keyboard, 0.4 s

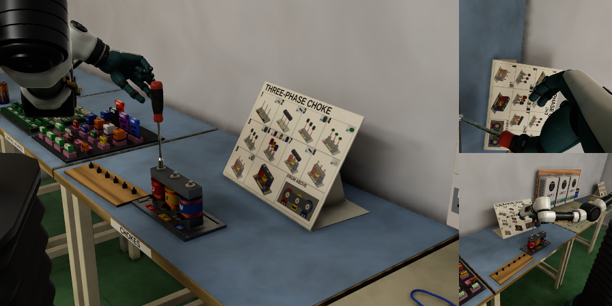R -205 390 1428, 68 65 -34, 37 10 92, 50, tips 15 14 124, 24 79 126, 6 79 125, -10 41 66, -22 39 60. Base. Camera 663, 0 35 94, 100 1 0

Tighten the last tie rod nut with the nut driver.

> a4 f2 s10 k2
